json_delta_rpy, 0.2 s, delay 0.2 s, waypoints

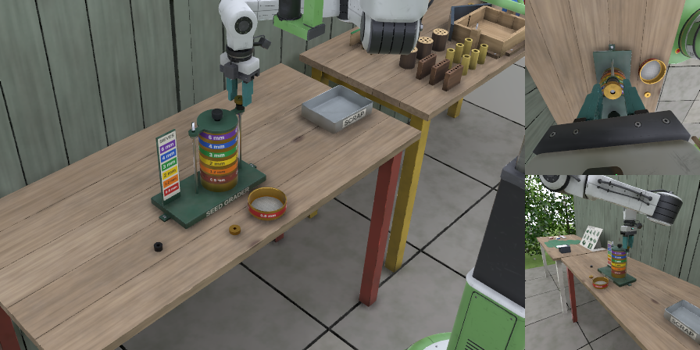R 718 75 258, 0 0 -100, -99 -15 0, 38. Base. Camera -408 1129 1201, 55 -56 -62, -71 -71 1

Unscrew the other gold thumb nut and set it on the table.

{"arm": {"position": {"x": 0.1, "y": 0.0, "z": 0.2}, "rotation": {"roll": 0.0, "pitch": 0.0, "yaw": -0.2}, "grip": 0.18}, "base": {"forward": 0.2, "left": -0.2, "turn_left": 0.0}}
